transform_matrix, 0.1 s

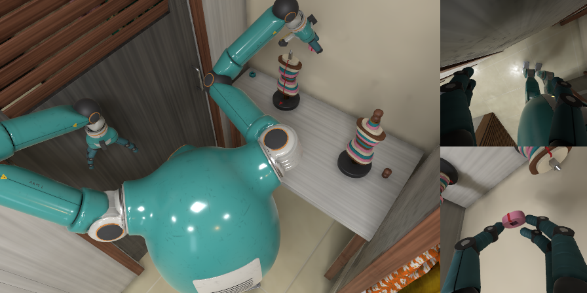R 370 -513 400, 14 -59 -80, 99 3 15, 30, tips 0 -24 146, 12 27 147, -12 18 145. L 267 246 277, 6 8 -100, 6 -100 -8, 126, tips 0 75 145, 12 -74 147, -12 -74 147. Base. Camera -395 -12 1113, 56 -8 -82, -30 -95 -10
right matrix: 0.058 0.989 0.137 0.370 0.809 0.034 -0.587 -0.513 -0.585 0.145 -0.798 0.400; gripper: 0.030; thumb: 0.000 -0.024 0.146; index: 0.012 0.027 0.147; middle: -0.012 0.018 0.145
left matrix: 0.996 0.062 0.057 0.267 0.057 -0.995 0.082 0.246 0.062 -0.078 -0.995 0.277; gripper: 0.126; thumb: 0.000 0.075 0.145; index: 0.012 -0.074 0.147; middle: -0.012 -0.074 0.147
base: 0.000 0.000 0.000

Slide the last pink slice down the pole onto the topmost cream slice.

right matrix: 0.058 0.988 0.143 0.421 0.808 0.037 -0.588 -0.501 -0.586 0.150 -0.796 0.384; gripper: 0.015; thumb: 0.000 -0.018 0.145; index: 0.012 0.017 0.145; middle: -0.012 0.019 0.145
left matrix: 0.996 0.062 0.057 0.266 0.057 -0.995 0.081 0.245 0.062 -0.078 -0.995 0.277
